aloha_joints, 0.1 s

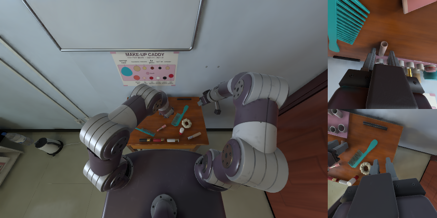R joints 15 -2 60 85 37 24 -73, 463 -244 917, 34 16 -93, 42 -91 -1, 22. L joints -34 28 58 73 -105 17 -43, 475 -17 790, 50 0 -86, 0 100 0, 39. Torso joints 683. Base. Head 0 57. Camera 12 -1 1545, 54 0 -84, 0 -100 0
[-0.596, 0.480, 1.017, 1.274, -1.840, 0.295, -0.758, 0.41, 0.270, -0.039, 1.050, 1.482, 0.647, 0.426, -1.266, 0.23, 0.683, 0.000, 0.000, 0.000, 0.001, 0.998]

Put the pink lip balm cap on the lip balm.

[-0.594, 0.489, 1.022, 1.261, -1.846, 0.295, -0.754, 0.41, 0.271, -0.038, 1.050, 1.482, 0.646, 0.426, -1.265, 0.23, 0.683, 0.000, 0.000, 0.000, 0.003, 0.997]
